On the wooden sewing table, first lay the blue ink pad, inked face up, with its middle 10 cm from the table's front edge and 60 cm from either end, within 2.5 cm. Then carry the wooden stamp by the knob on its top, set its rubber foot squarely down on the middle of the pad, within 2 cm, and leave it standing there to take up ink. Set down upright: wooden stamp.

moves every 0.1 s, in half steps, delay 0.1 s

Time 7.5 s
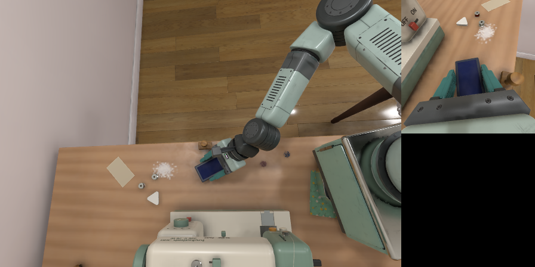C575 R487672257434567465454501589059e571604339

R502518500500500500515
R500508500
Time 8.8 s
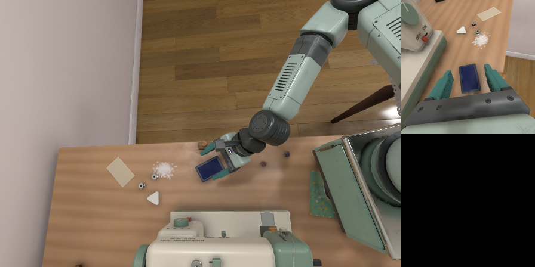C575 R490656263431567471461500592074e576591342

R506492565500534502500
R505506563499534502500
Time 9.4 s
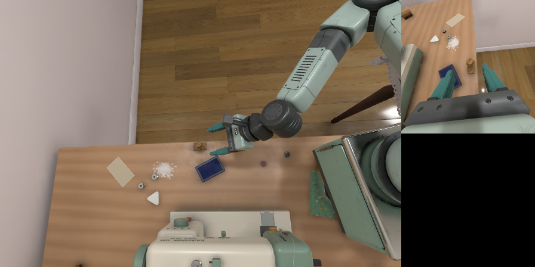C575 R492656279425566492490500599065e588598344

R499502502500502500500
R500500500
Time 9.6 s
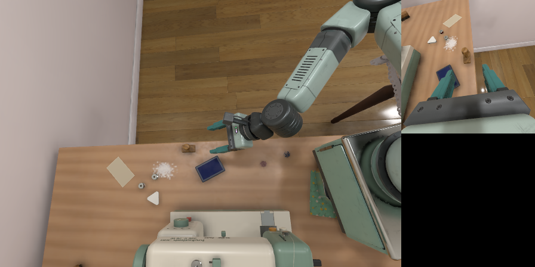C575 R492656280425566493490500600065e588598344

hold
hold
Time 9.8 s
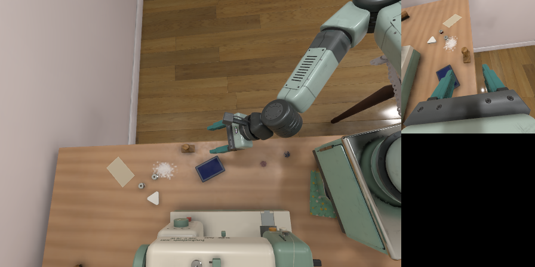C575 R492656280425566493491500600065e588598344

hold
R483500498
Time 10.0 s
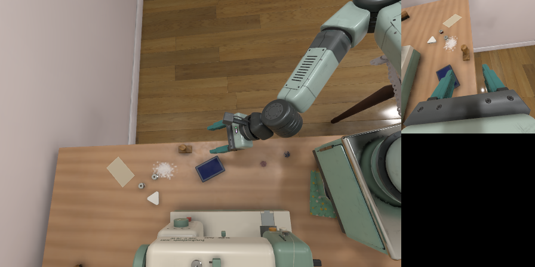C575 R492656280425566493491500600065e588598344

R464500495e468508494
R439500488500500502500
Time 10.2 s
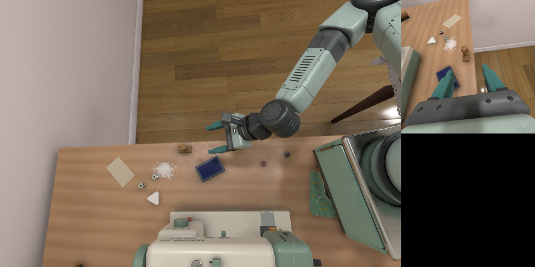C575 R488656279425566493490500600065e585599343

R426500485
R435500487
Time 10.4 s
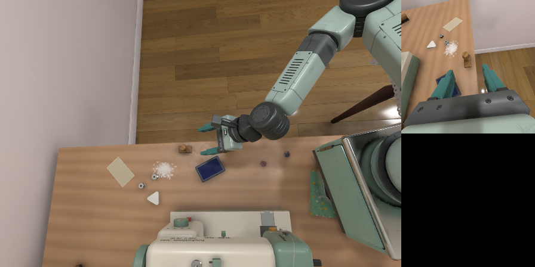C575 R481656278424565493491500600065e578600341

R452500491
R478500495
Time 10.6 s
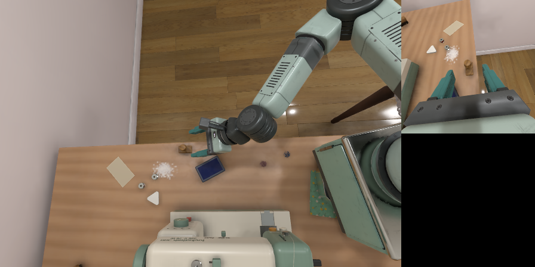C575 R476656277425565493491500600065e574600341

hold
R500500500
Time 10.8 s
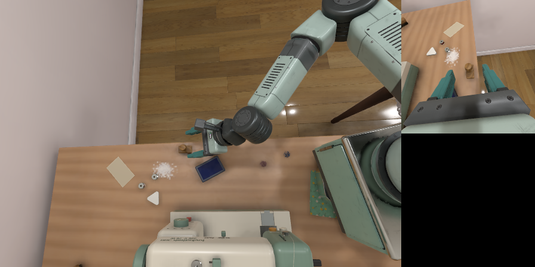C575 R474656276424565493491500600065e571599340

hold
R498502500
R492510500
R483522498
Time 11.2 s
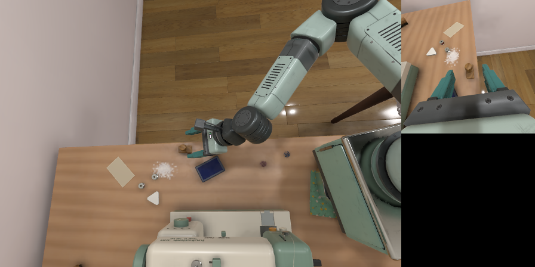C575 R474656276424565493491500600065e571600340

R472534497
R468540496
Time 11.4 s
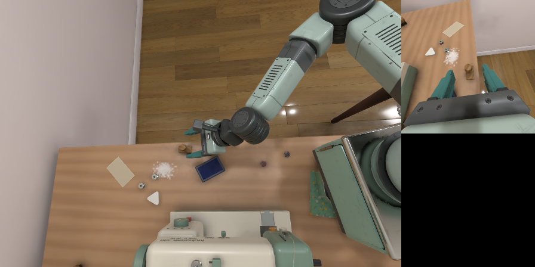C575 R472659276424565493490500600065e569602338

R470536497
R477528498
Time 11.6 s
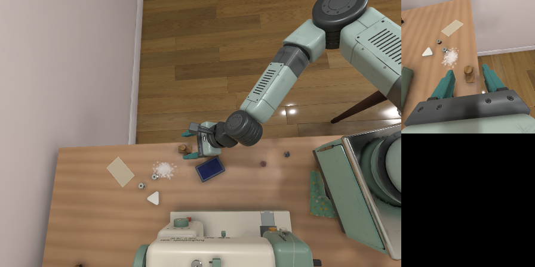C575 R469663276424565493491500600065e567604337

R481524498
R485520499e488508493
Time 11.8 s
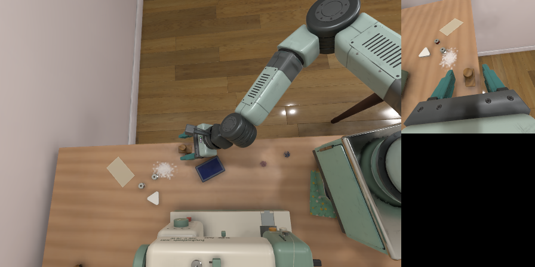C575 R466666275424565493491500600065e565607336

R492512500e491500496
Re496498499
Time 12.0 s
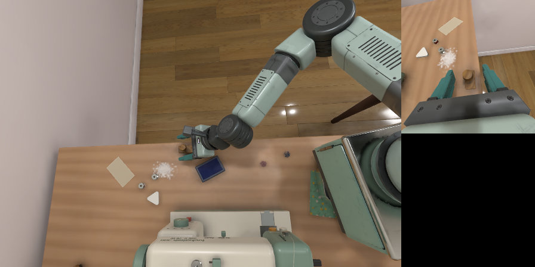C575 R464668275424565493491500600065e564607335

hold
R500500500500500500460
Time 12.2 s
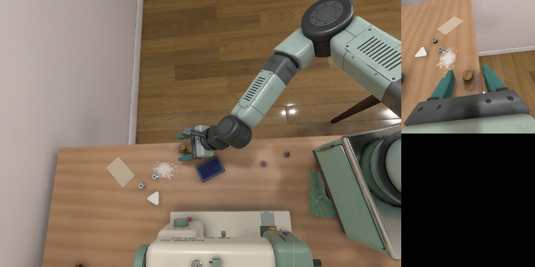C575 R464669275424565493491500600065e563607335

R500500500500500500460
R500500500500500500460
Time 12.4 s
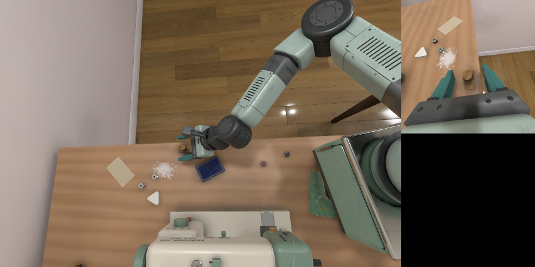C575 R464669275424565493491500600056e563607335

R500500500500500500460
R500500500500500500460
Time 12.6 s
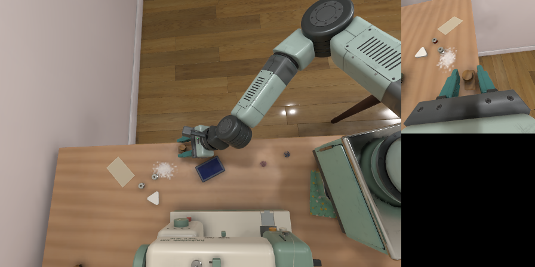C575 R464669275424565493491500600027e563607335

R500500500500500500473
hold
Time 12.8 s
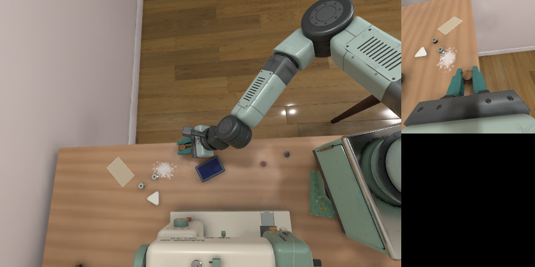C575 R464669275424565493491500600022e563607335

hold
R500498500
R500490500
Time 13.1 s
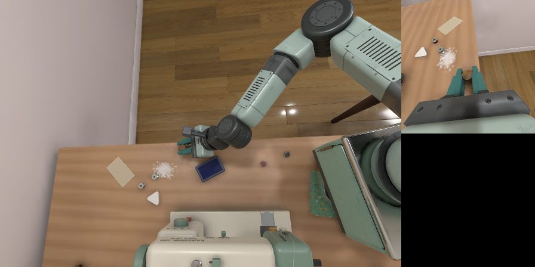C575 R464668275424565493491500600022e563607335

R500480500
R500466500
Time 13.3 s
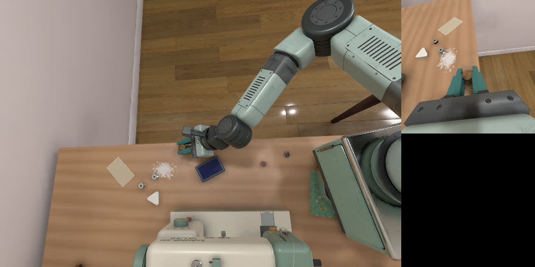C575 R464667275424565493491500600022e563606335

R500458500
R500462500
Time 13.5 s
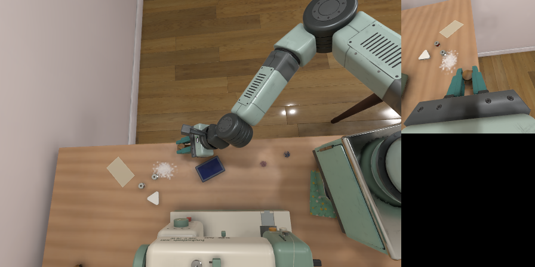C575 R464662275424565493491500600022e563602336

R500472500
R500486500
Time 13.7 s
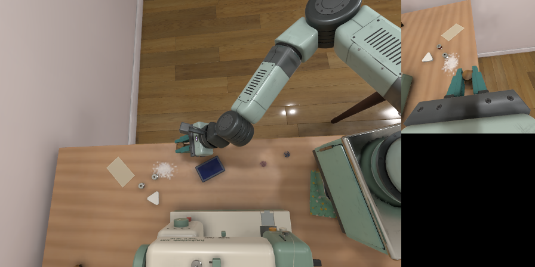C575 R464659275424565493491500600022e563599337

hold
hold
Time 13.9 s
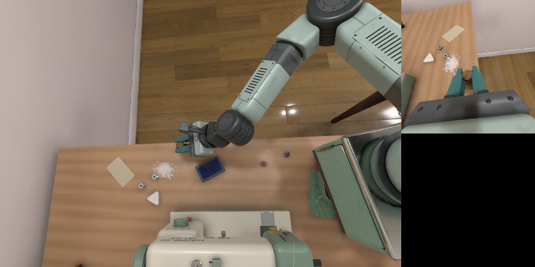C575 R464658275424565493491500600022e563598337

R507500494500496502500
R517500485500490500500
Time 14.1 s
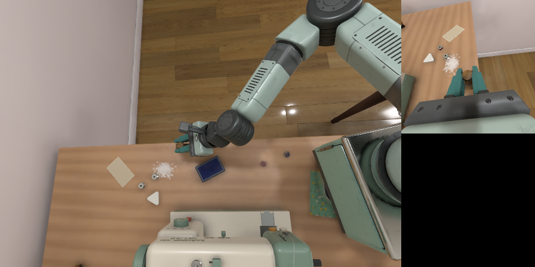C575 R465658275424565492489500599022e563599337

R530500472500482500500
R546500460500474500500
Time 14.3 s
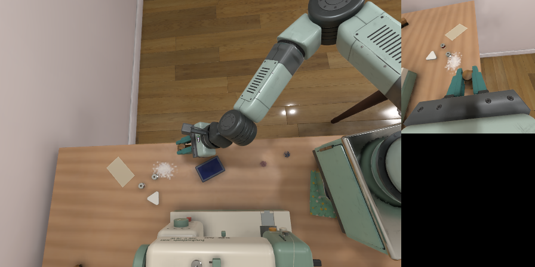C575 R468658272425565488483500599022e564597338

R556498453500466500500
R560498450498464500500
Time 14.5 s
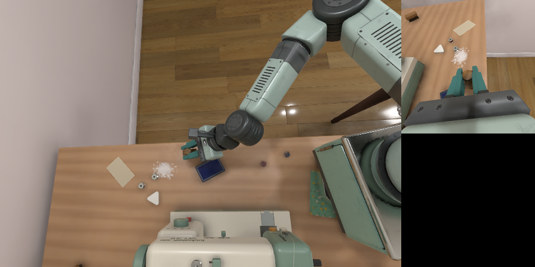C575 R473658267427565479472499596022e566595339

R562500450498464499500
R556504453500466498500
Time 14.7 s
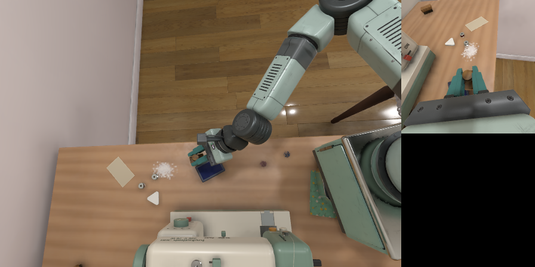C575 R478658263429564471463500593022e568594340

R544514462500474500500
R529522474500482500500
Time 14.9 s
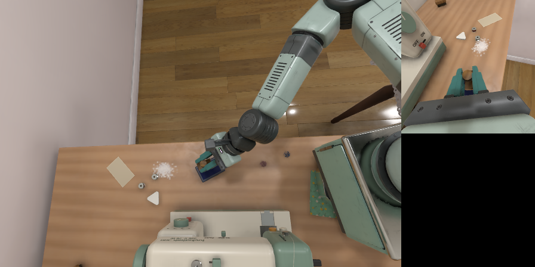C575 R485659258434565462451500587022e569590340

R515526486
R503524497
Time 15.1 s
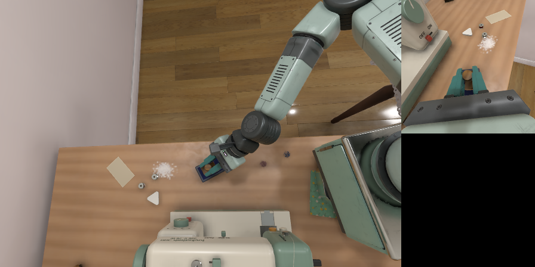C575 R487662256435565460447500585022e569592340

R500520500
R500512502
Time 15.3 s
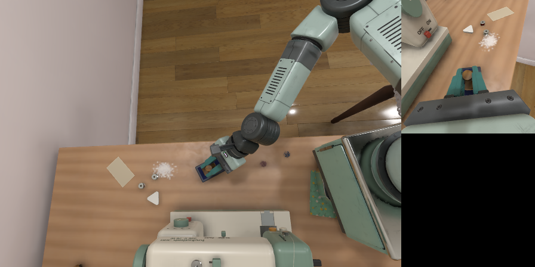C575 R487664256435565460447500585022e569594340

R500506500
hold
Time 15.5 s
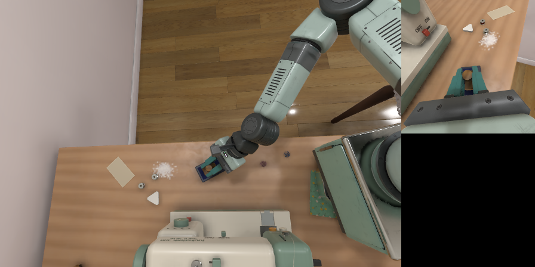C575 R487665256435565460447500585022e569594340

hold
hold
R500500500500500500528
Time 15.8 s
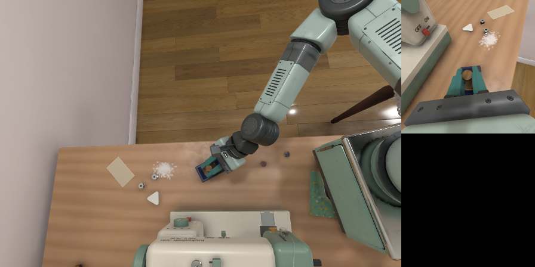C575 R487665256435565460447500585022e569594340

hold
hold
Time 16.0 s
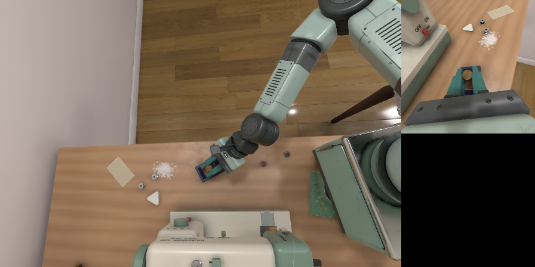C575 R487665256435565460447500585036e569594340

hold
hold
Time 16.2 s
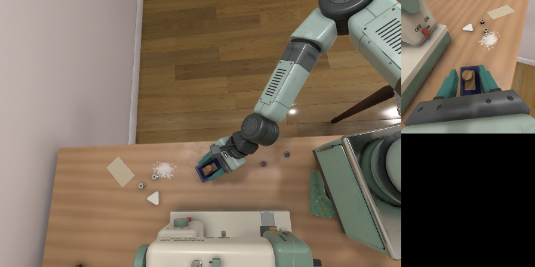C575 R487665256435565460447500585050e569594340

hold
R500492502500500500540
R504478507500500500540
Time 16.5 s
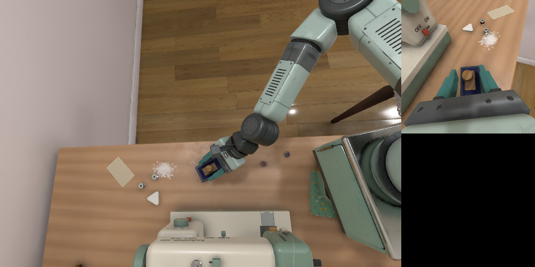C575 R487665256435565460447500585050e569594340

R509454512500500500530
R513426519e524424513
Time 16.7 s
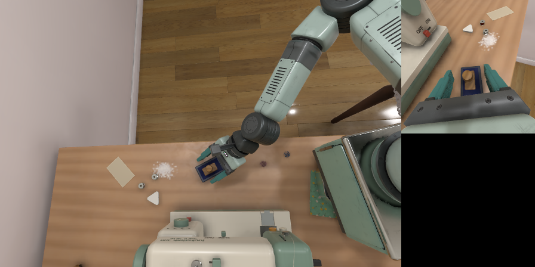C575 R487662257435565460447500585086e570589341

R518408524
R519402526
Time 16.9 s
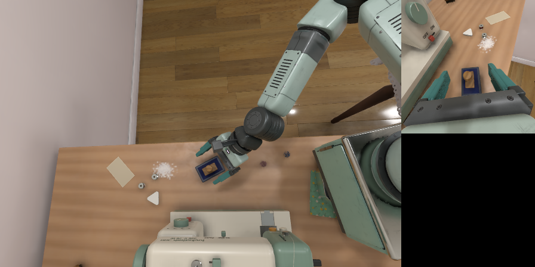C575 R489653259435565460447500585094e574579342

R515418521
R512442514
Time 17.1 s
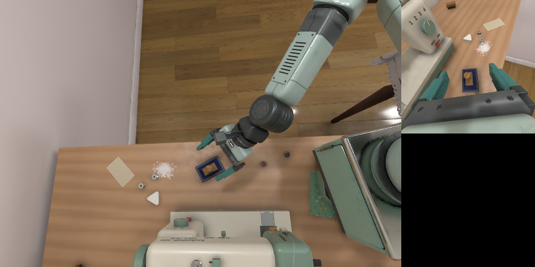C575 R491645261435565460447500585094e575573342

R506468507
R503486503
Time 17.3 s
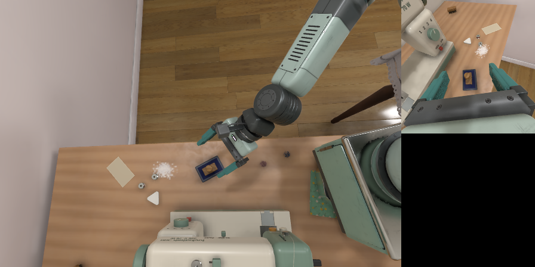C575 R492638263435565460447500585094e579562341

hold
hold
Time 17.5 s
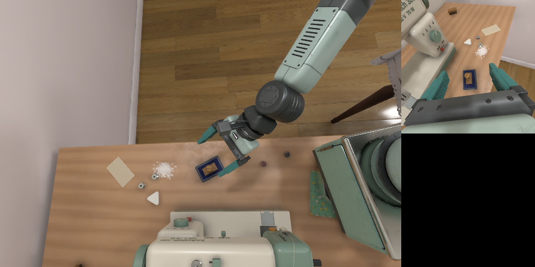C575 R492637263435565460447500585094e579561341

hold
hold
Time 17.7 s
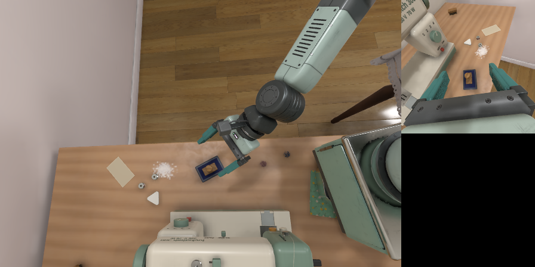C575 R492637263435565460447500585094e579561341

hold
hold
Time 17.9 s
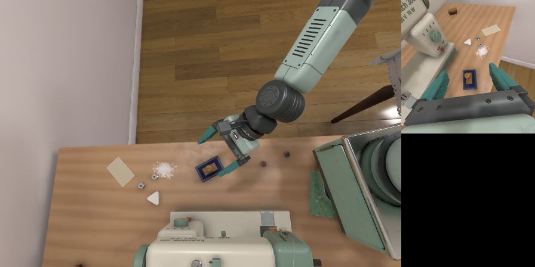C575 R492637263435565460447500585094e579562341

hold
hold
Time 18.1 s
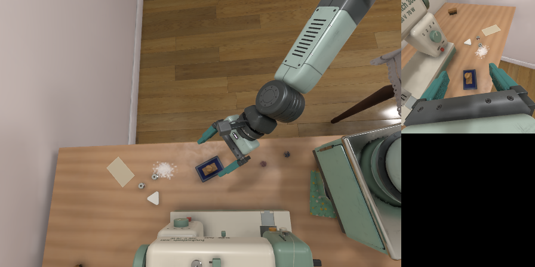C575 R492637263435565460447500585094e579562341

hold
hold
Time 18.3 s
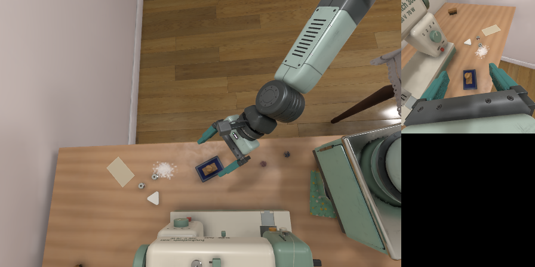C575 R492637263435565460447500585094e579562341

done
